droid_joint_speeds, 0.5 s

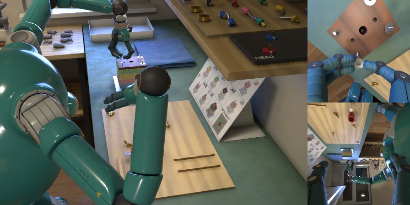R joints 41 66 39 128 132 -102 -105, 302 -243 332, 8 76 -64, -100 10 -1, 126, tips 0 -75 146, 12 74 147, -12 74 147. L joints 121 91 -102 97 -73 80 -31, 497 397 159, -1 0 -100, 53 -85 0, 15, tips 0 18 130, 12 -14 130, -12 -15 131. Torso joints 416. Base. Camera -23 -1096 877, 35 78 -52, 91 -42 0

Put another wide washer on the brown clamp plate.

[0.00, 0.00, 0.00, 0.00, 0.00, 0.00, 0.00, 0.00, 0.000, 0.000, 0.000, 0.000, 0.000, 0.000, 0.000, 0.000, 0.000, -0.09, 0.05, 0.01, -0.34, 0.03, 0.04, 0.05, 1.00, 0.000, 0.000, 0.000, 0.000, 0.000, 0.000, 0.000, 0.000, 0.000, 0.000, 0.000, 0.000, 0.000]
